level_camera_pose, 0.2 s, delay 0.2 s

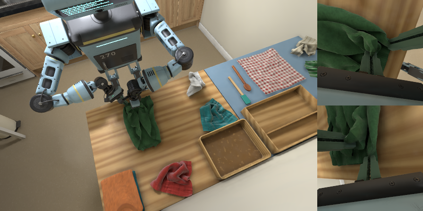R -270 880 496, 55 80 -23, -82 47 -32, 4. L -216 866 459, -24 97 -4, -36 -5 93, 4. Base. Camera 1704, -4 88 47, 100 5 0
R432720374555580477418547468004 L446716365476597496464495593004 B500500500

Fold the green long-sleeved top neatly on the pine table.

R432720374555580477418547468006 L449708362476597496464495593005
